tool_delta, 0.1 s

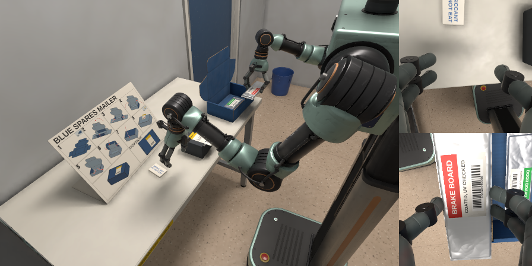R 240 605 1043, -10 98 -14, -80 0 60, 51, tips 0 -33 146, 12 35 146, -12 35 145. L -124 621 616, -16 98 13, 64 0 77, 68, tips 0 43 145, 12 -42 147, -12 -42 147. Base. Camera 750, -4 64 76, 100 6 0

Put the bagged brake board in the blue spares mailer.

R499500500500500500485t500525493i500475493m500484497 L500501500500500500501t500501500i500500500 B502503515
